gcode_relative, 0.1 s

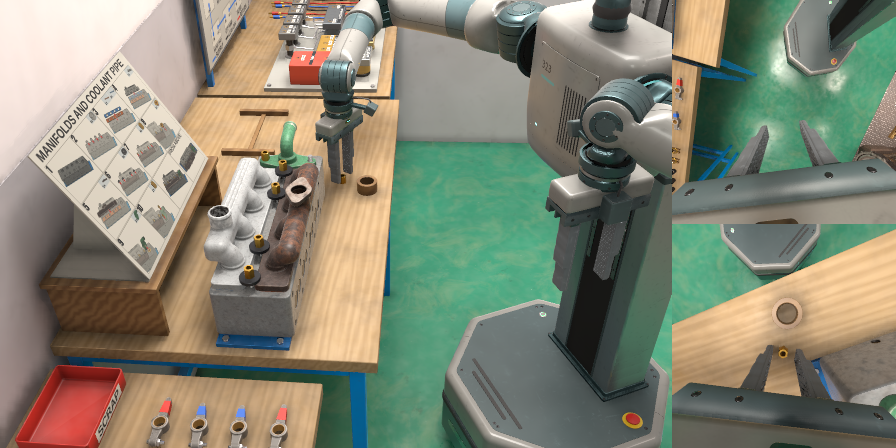R 457 -371 29, 0 0 -100, 82 57 0, 40. L 354 403 289, 0 0 -100, -100 2 0, 58. Base. Camera 912 1019 970, -24 -76 -60, -94 33 -4

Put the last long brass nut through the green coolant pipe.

T1 G91 G1 X0.0 Y0.2 Z-0.5
